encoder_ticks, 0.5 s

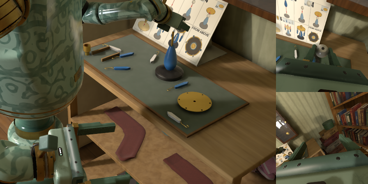R joints -52 46 41 125 -40 32 -86, 359 -391 1085, 87 49 -7, 46 -85 -25, 110. L joints -8 29 2 128 14 -109 -80, 381 469 958, 45 69 -57, 84 -54 1, 40. Torso joints 389. Base. Camera 513 -1008 1656, -15 81 -56, 98 21 4
1459,2569,2516,3471,1596,2409,1069,110,1957,2378,2068,3503,2206,807,1134,40,389,0,0,2048

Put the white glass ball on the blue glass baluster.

1459,2569,2516,3471,1596,2409,1069,110,1910,2364,2101,3518,2190,795,1159,30,389,0,0,2048
